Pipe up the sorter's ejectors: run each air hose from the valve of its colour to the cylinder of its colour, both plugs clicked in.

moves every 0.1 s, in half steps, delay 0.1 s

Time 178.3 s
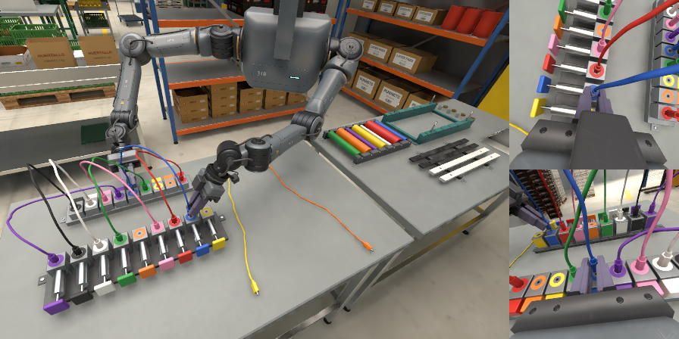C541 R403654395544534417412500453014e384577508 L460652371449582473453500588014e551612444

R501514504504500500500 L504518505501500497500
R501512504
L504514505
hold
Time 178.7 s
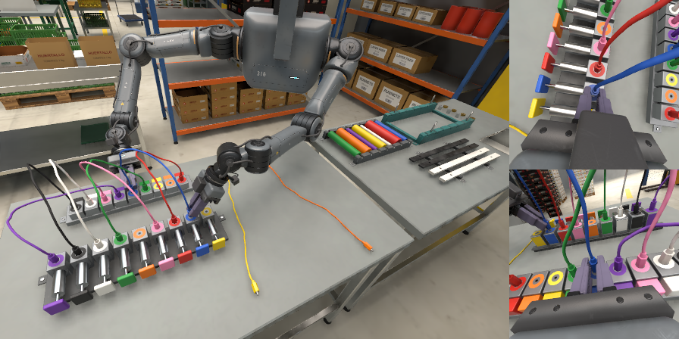C541 R403656395544535417412500453014e384577507 L460653371450582473453500588014e552613444

hold
hold
R503516507504500500500 L505520509505500496500
R502522510507500502500 L508528510
R502530512 L511538513506500493500
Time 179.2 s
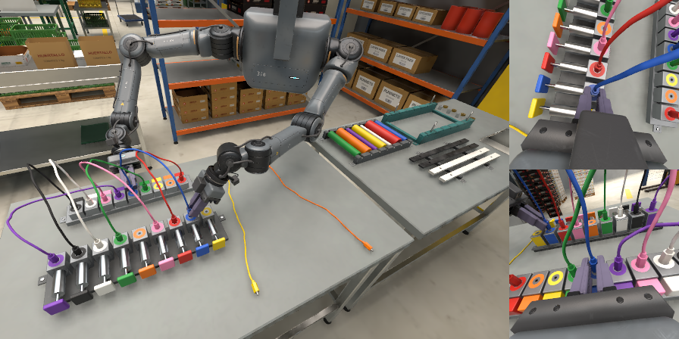C541 R403656395544535417412500453014e384577507 L460653371449582473453500588014e552613444

R504538516508502503500 L513546517
R504542518510502503500 L513552518507500491500
R505544519511502502500 L516556520
R505542519 L516556520
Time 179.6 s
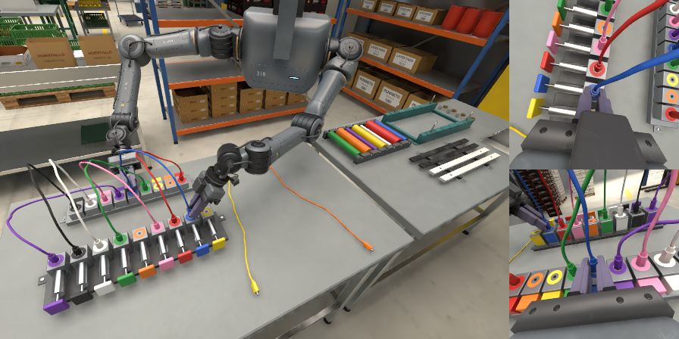C541 R403657395544535417412500453014e385578507 L460654371449582473453500588014e552614445

hold
hold
hold
hold
R504520509505500502500 L507524508504500494500
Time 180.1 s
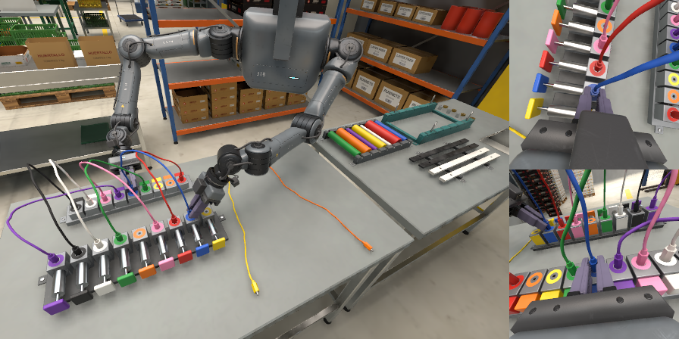C541 R403657395544534417412500453014e385578507 L460655371449582473453500588014e553615445

R500504500501500502500 L502504499501500497500
R499496496500500500500 L499496496499500498500
R499494496500500500500 L498492494498500501500
hold
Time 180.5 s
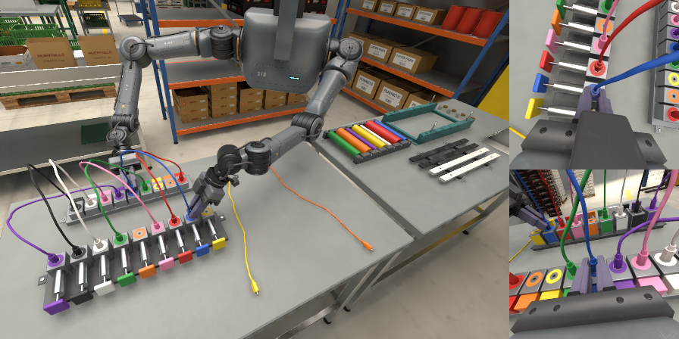C541 R403657395544534417412500453014e385579506 L460655371449582473453500588014e552614444

L498490494
R498494494
hold
hold
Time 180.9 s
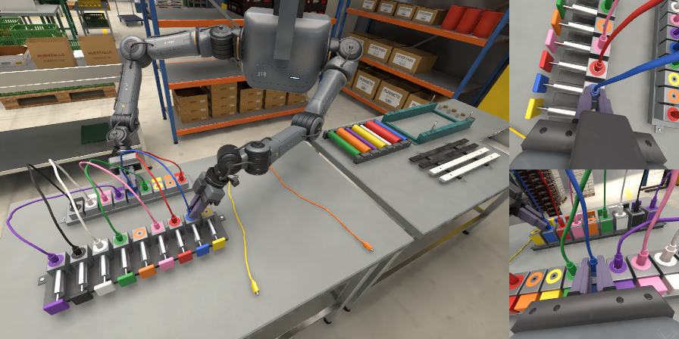C541 R403657395544534417412500453014e385578506 L460655371449582473453500588014e552613444

R499498496500500500500 L499498496500500500500
hold
hold
hold
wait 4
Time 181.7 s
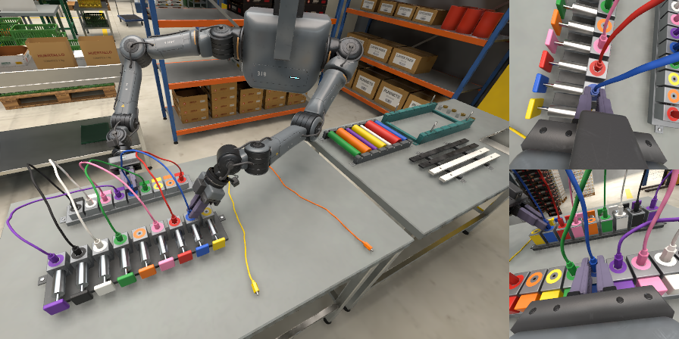C541 R403657395544535417412500453014e385578506 L460655371449582473453500588014e551613444

R499498496500500500510 L499498496500500500510
hold
hold
hold
hold
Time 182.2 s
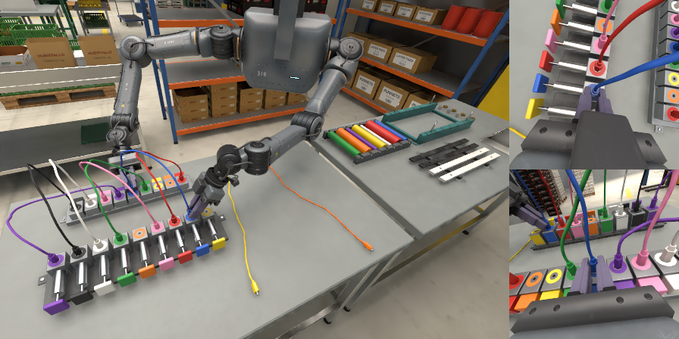C541 R403657395544535417412500453014e385578506 L460655371450582474453500588014e551612444

hold
R500502506500500500500 L504504505500500500500
R494496513497500499500 L512496508498500501500
R487488522 L521486511
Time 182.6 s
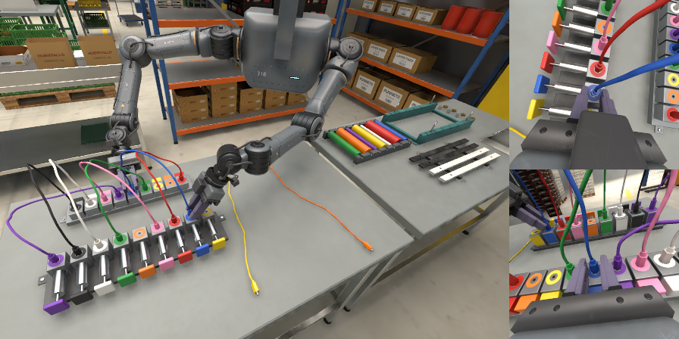C541 R403657395544534417412500453024e385578506 L460654371449582473453500588024e552613444

R482478532 L532478516
R481466535 L535474519
R490452523 L524484512
R497436508
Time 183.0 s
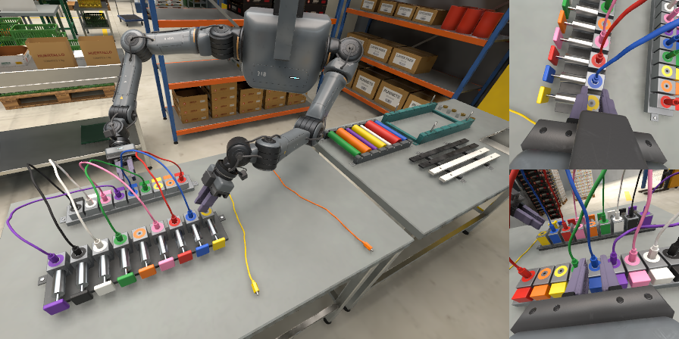C541 R400652401544533417412500453024e384575514 L466649374449581472453500588024e555619447

R499406498 L499498498
R502384499502500499504 L501498497499500498504
R512380504505496496500 L511500496497502497500
R532392511511492489500 L529500487490504491500
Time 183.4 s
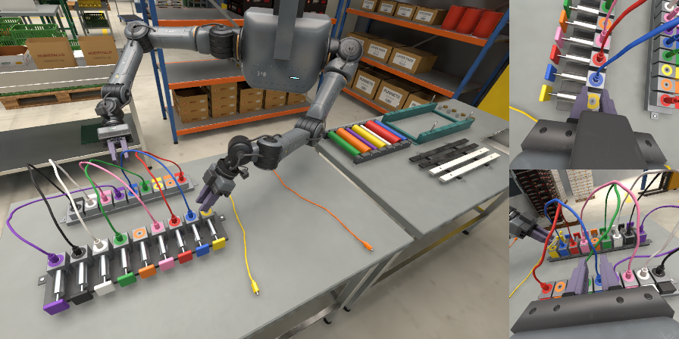C541 R400632402544534417411500453024e383570527 L467649374449582472453501588024e555619447

R572430526526482477500 L569500468481510477500
R609468540538474471500 L604502452474516465500
R626492546547470472500 L621504448472520459500
R630502551552468478500 L625504453471522457500
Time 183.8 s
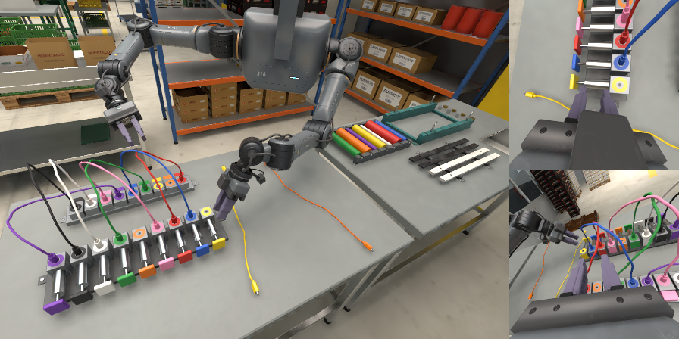C541 R414615408559540430419522445028e384567532 L481649368460585464461520590028e563620444

R627506553553468487500 L624504460475522456500
R627506553555468492500 L625506463478520453500
R627508553554468501500 L627504467479522450500
R625508553553468510500e504488396 L629502473481522449500
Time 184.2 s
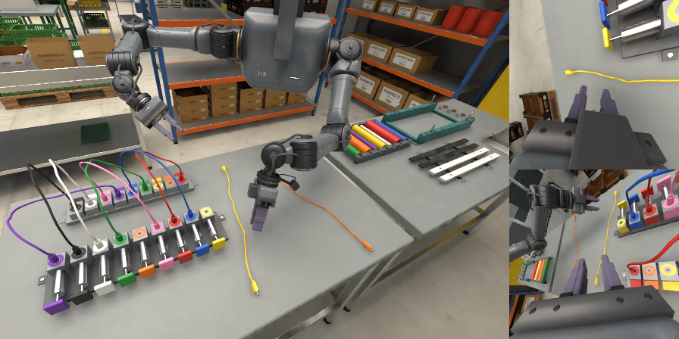C541 R442616420577553465437554444028e383567522 L509650358483586452488547588028e578620438

R621510555549472518500e511480389 L628502482485522450500
R618512552544474526500e524476378 L627500486488522451500e562506506
R616520552541476534500 L627498491492520450500e559522520
R613522551536476540500 L627500497494520449500e561520526
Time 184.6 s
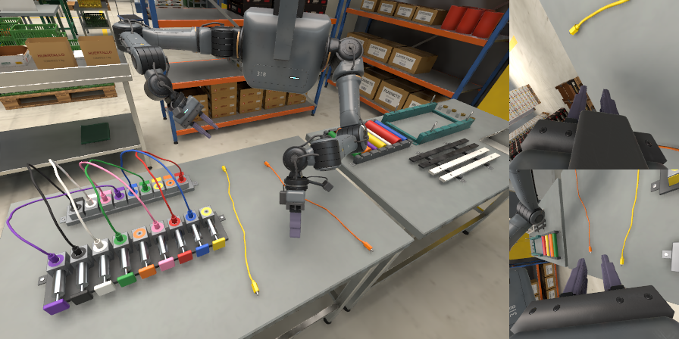C541 R473618433569571509439565454028e386563498 L542650353509580441528555579028e594619437

R608526549528478547500 L625502502497520448500e570514521
R605530546522482552500 L624504505499520447500e577504522
R602532543515484550500 L618506511501518452500e580494519
R597536541508486548500e652462376 L613508515503516456500e581488521
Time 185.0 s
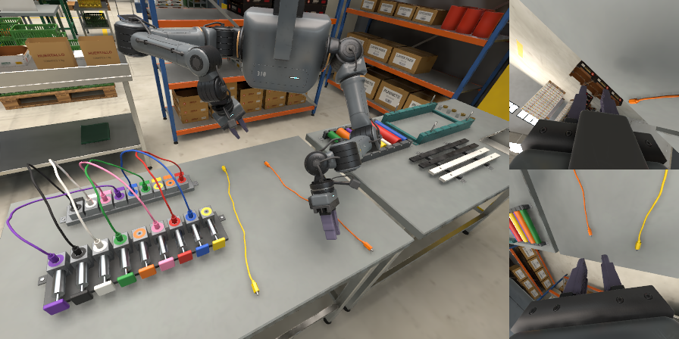C541 R494623442541586531426552457028e404556464 L566650354528572437556541572028e609622443

R589544537501490549500e667456399 L604510516505514457500e578482520
R585556532496490546500e681472419 L598516521507514461500e574472515
R577572529493490543500e686478443 L587520521506512466500e567462509
R567590526489492538500e689480469 L578526520507510467500
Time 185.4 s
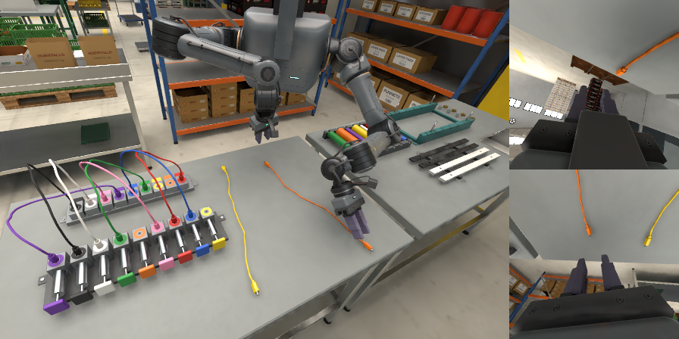C541 R516636451500594535416519450028e441549441 L592653358544562435575514564028e627618447

R546598515491496527500e646508485 L555528516506506476500
R522600509495498515500 L529530508504504488500
R506582504496498506500 L507526502
R503556501 L500518500
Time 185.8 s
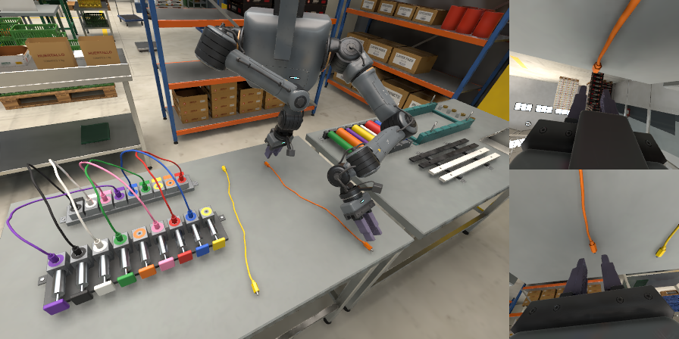C541 R524657454481594530415500447028e473551436 L603659361550557435579500561028e637609447

R502532499 L500510500
hold
L500500500
hold
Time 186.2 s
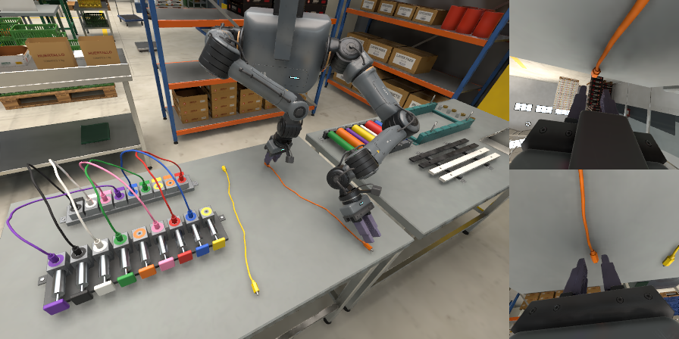C541 R525663454481594529416500446028e476557435 L603661361550557435579500561028e637607446

hold
R494512513500494500500 L496512500500504500500
R487524522502490499500 L493526498500506500500
R492528518 L497528499500504500500
R496526506 L499526498
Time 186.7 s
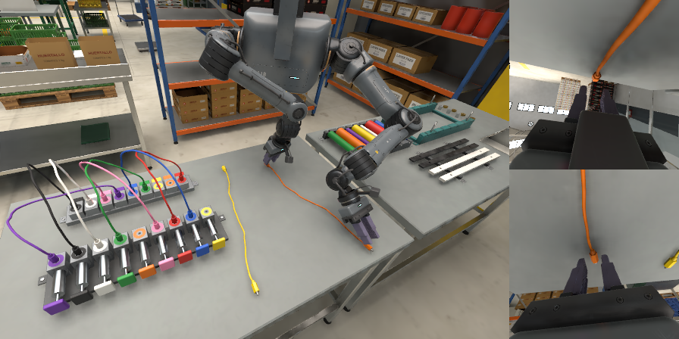C541 R523666457481594529418500443028e476558435 L602664361548557434581500559028e638604445

R500522500 L502522499
R500516500 L500516500
R500512500 L500514500
R500510500 L500510500
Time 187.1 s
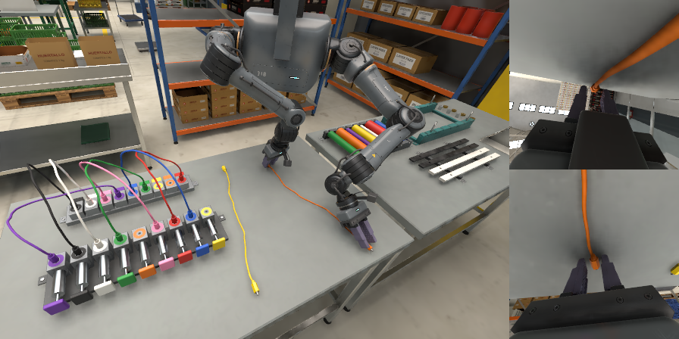C541 R523670457480594529418500443028e477562435 L602668361548557433581500558028e638602443

R500506500 L500506500
hold
hold
R500504500499500498472 L500504500501502502472
hold
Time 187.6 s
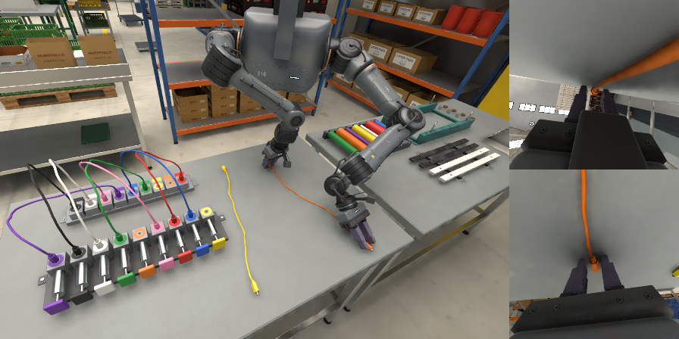C541 R523672458480594529418500443028e477562435 L602670361548557433581500558028e638602443

L500504500502500499500
R500502500
hold
hold
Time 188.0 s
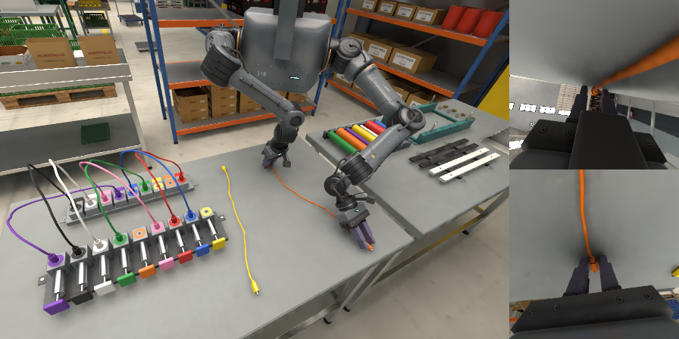C541 R523672457481594528418500443016e476562435 L602670360548557433581500558018e638602443

hold
hold
R504478499500498496500 L501478502501498504500
R504454494504498488500 L499454498500496513500
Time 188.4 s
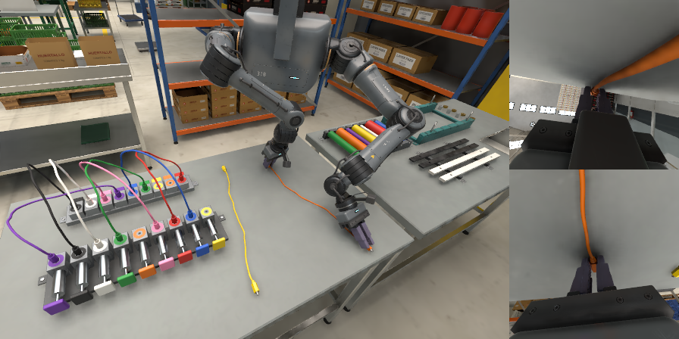C541 R523672457481594528418500443014e476562435 L602670360547557433582500558014e638602443

R504446477509494467500 L489446489501488532500e499526515
R509450460511490445500 L483450483502478551500e485534510
R510456452505490434500 L478458482504470561500e477530502
R511464451498490432500 L482468486506468562500e478512491
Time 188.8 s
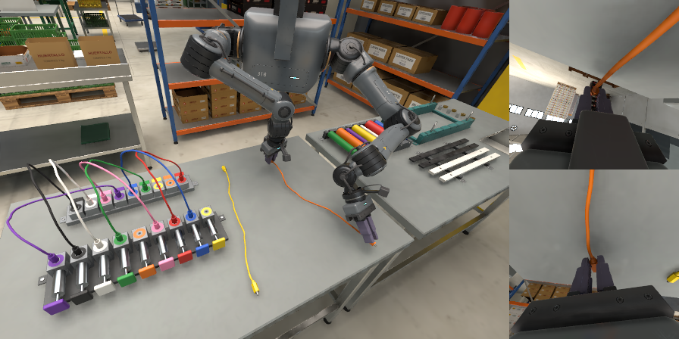C541 R525661453503594533424523439014e458557435 L600659359538568438574518565014e638607446

R512468453490490433500 L482472486507466559500e486488480
R511470451482492436500 L481472484509466559500e497468475
R508472448476496441500 L479472484512464560500e509454478
R508474448469498446500 L480478486514464559500e513452482
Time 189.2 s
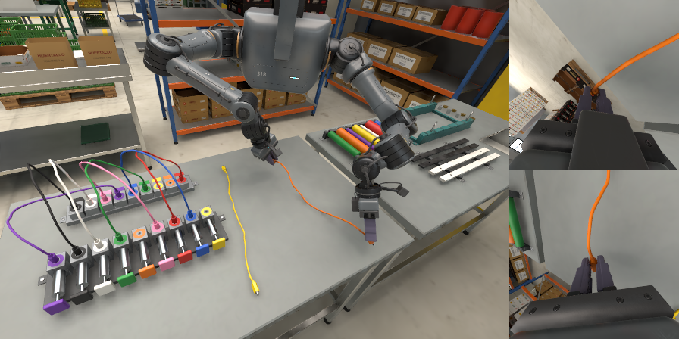C541 R527654443542586530445550433014e430561443 L596653356520583448545540580014e635605443

R507476450462500450500 L479480484516464558500e514456486
R504478449457502454500 L479482484517462558500e515458490
R504480449452504458500 L480484486519462557500e512462491
R502484448448508464500 L480486486520464554500e512468498
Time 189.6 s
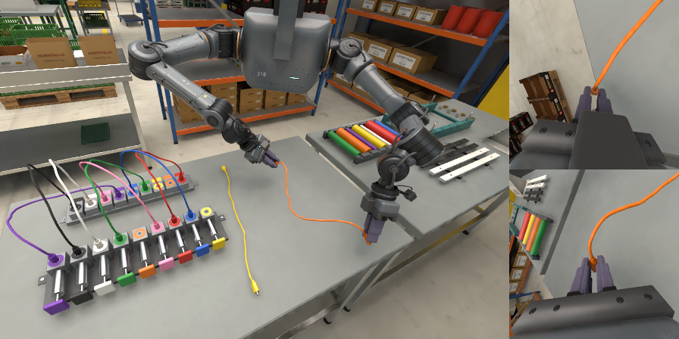C541 R528648431573568510467548419014e413570454 L591649352493591459501541591014e637595439

R500488449444510470500 L480490486521466556500e505484496
R501488451444512476500 L479492484522468554500e497498497
R499490458453512483500 L482494487519474544500e492508497
R497494469464510490500 L486494490514482531500
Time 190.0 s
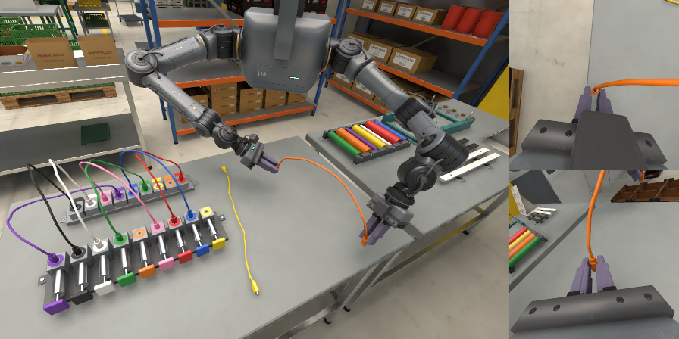C541 R528645419588543479470515406014e406580462 L586646349461587469458513590014e638591438

R498498484479504495500 L492498497509490518500
hold
R503500501500500500500
hold
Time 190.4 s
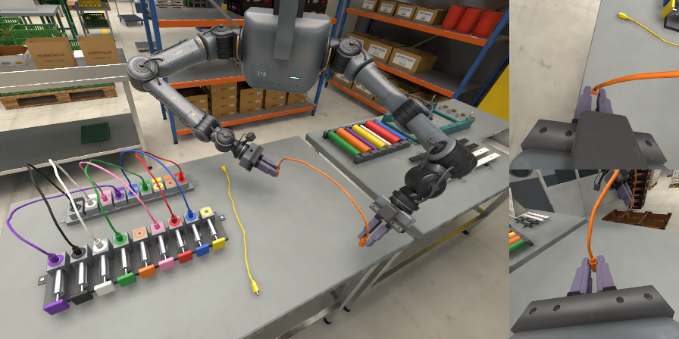C541 R528644414589534468466500406014e406584464 L584645348450582471449499586014e637593438

hold
hold
hold
hold
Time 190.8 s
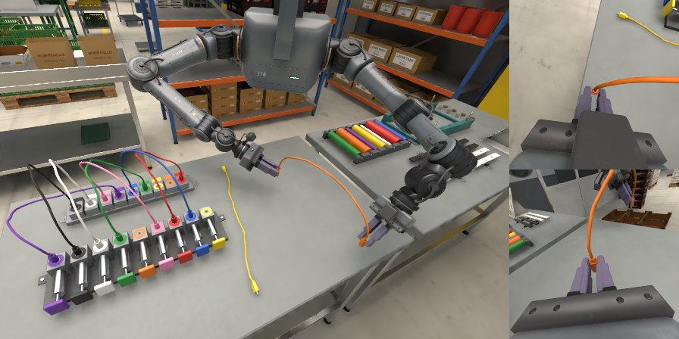C541 R528644414589534468466500406014e406584464 L584645348450582471449500586014e637593438

B500500499
B500500493
B500500482
L497500499 B500500471
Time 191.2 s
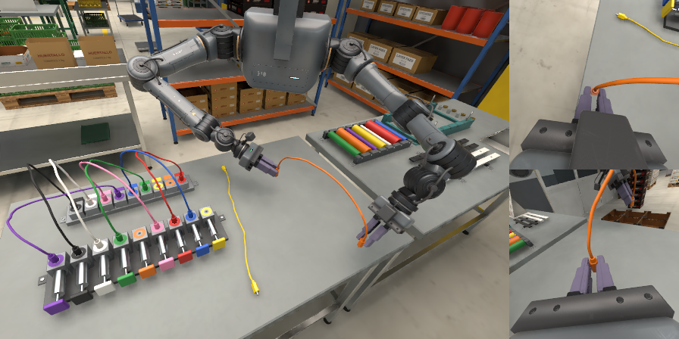C541 R527644414588534467465500406014e405584465 L582645347450582472451500587014e636593437

B500500460
B500500450
B500500441
B500500435
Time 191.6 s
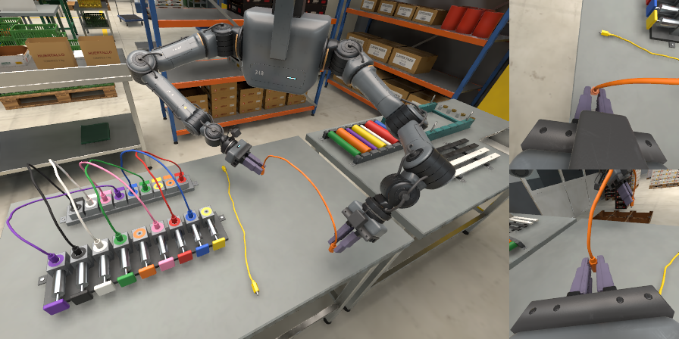C541 R515644415584534457455500411014e399584480 L562645342447582478461500592014e625593425

B500500430
B500500426
B500500425
B500500426
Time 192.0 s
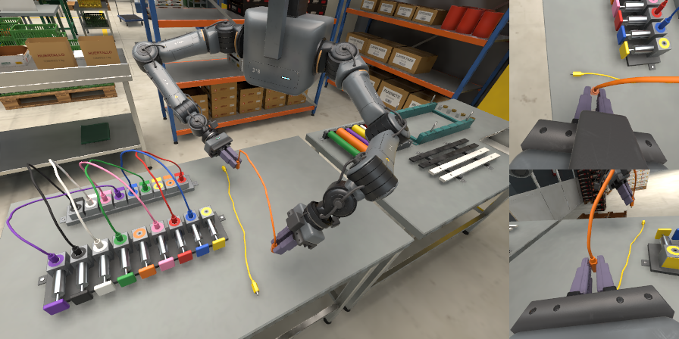C541 R489644422571534438434500425014e394584510 L517645340443582492485499599014e602593407

B500500428
B500501432
B500501438
B500500445
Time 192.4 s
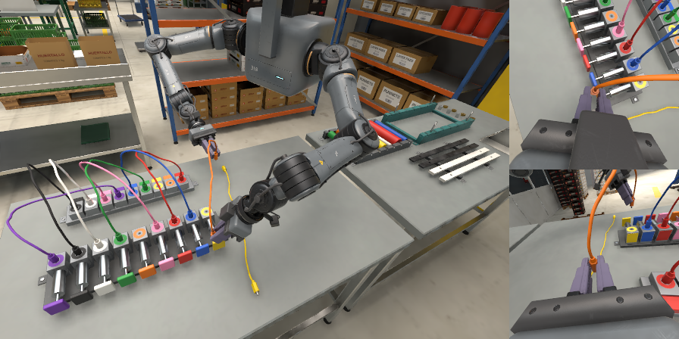C541 R468644434556534424419500441014e395584540 L478645347443582504507499600014e575593393

B500500455
B500500465
B500500476
B500500487
